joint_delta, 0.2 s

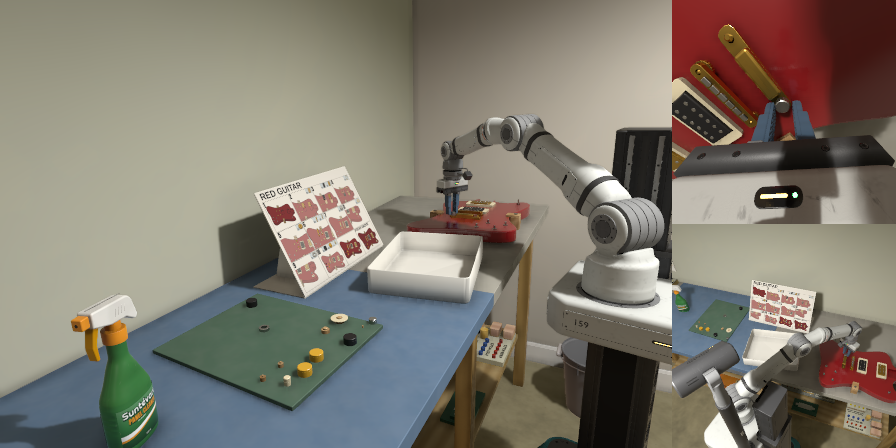R joints 121 57 51 0 71 -11, -315 -615 72, 0 0 -100, 94 -35 0, 22. Torso joints 513. Base. Camera 1204 181 501, -71 -65 -26, -66 75 -5

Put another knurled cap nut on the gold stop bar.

R492465532500503495500 B500500500
